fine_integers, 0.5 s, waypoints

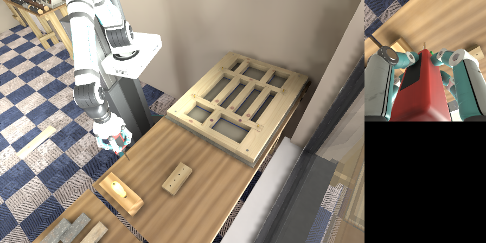R 313 -493 248, 0 0 -100, 96 -27 0, 39, tips 0 -29 147, 25 -8 146, 15 22 146, -15 22 146, -27 -9 146. Base. Camera 782 -794 900, -32 55 -77, 92 37 -11
31273,-49290,24835,25066,18903,-37,3932,0,-2943,14669,2471,-798,14597,1548,2186,14640,-1507,2210,14558,-2688,-874,14616,0,0,0

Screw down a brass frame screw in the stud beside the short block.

36109,-29752,25392,24508,19733,57,2442,0,-443,13268,-529,3,12596,251,-621,12935,-328,-405,12958,451,28,12713,-1,1,-1
